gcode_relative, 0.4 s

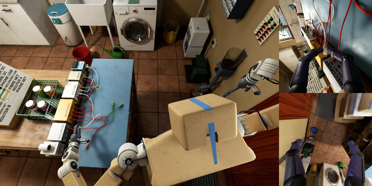R 226 -438 266, 0 0 -100, 0 100 0, 126, tips 0 -74 146, 0 74 147. L 309 600 104, 86 -1 -52, -51 9 -85, 6, tips 0 11 145, 0 -12 146. Base. Camera -54 227 1077, 47 -9 -88, -24 -97 -3

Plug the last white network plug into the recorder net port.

T1 G91 G1 X0.6 Y0.3 Z0.0
T2 G91 G1 X-13.6 Y42.8 Z-37.1 A-7.9 B-18.3 C3.2 S0.0
T2 M100 (thumb) 0.0 -4.4 -2.3
T2 M100 (index) 0.0 6.3 -5.1
